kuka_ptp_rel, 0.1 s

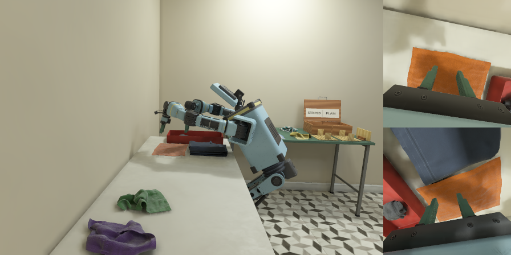R joints 134 2 -84 73 -87 95 -120, 554 48 155, 11 3 -99, -20 98 1, 46. L joints 134 16 -89 53 -98 91 -126, 712 177 157, 25 10 -96, 30 -95 -2, 46. Torso joints 311. Base. Camera -319 2059 597, 37 -91 -19, -92 -39 3

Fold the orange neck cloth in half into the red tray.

R: PTP_REL {A1 -0.23, A2 -1.17, A3 -0.23, A4 -0.44, A5 -0.52, A6 -0.47, A7 -1.91}
L: PTP_REL {A1 -0.45, A2 -2.79, A3 -0.25, A4 -4.10, A5 -0.58, A6 -0.93, A7 -0.49}
